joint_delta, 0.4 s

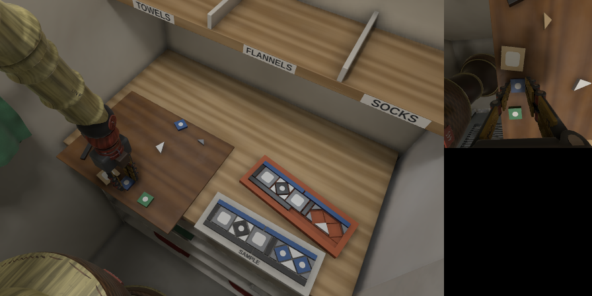R joints -21 12 46 105 -1 17 113, 422 154 36, 0 -1 -100, 100 -2 0, 35. Torso joints 263. Base. Camera 193 -290 845, 49 27 -83, 52 -85 3

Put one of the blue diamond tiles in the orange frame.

R551474484514507529421497
